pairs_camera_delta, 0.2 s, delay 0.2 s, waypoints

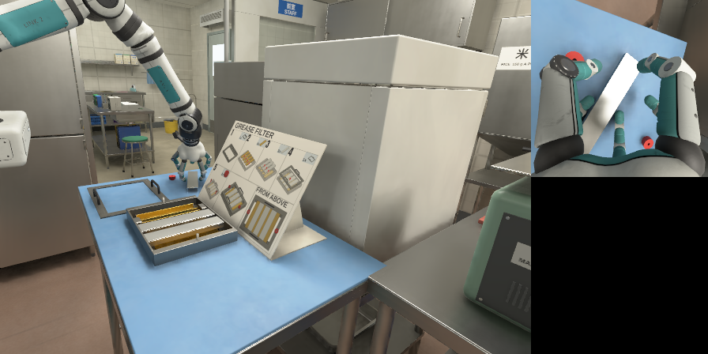R -295 -28 1199, -14 68 71, 98 19 1, 90, tips 0 -53 146, 50 -16 146, 31 42 147, -31 43 147, -51 -16 147. Base. Camera 408, 4 -95 -32

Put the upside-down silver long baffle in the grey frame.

position x=-1 y=+7 z=+4 rotation rx=-0.2 ry=+0.2 rz=+0.0 grip=-2 thumb thumb_x=+0 thumb_y=+2 thumb_z=+0 index index_x=-2 index_y=+0 index_z=+0 middle middle_x=-1 middle_y=-1 middle_z=+0 ring ring_x=+2 ring_y=-2 ring_z=+0 little little_x=+2 little_y=+1 little_z=+0 | base forward=+0 left=+0 turn_left=+0.0
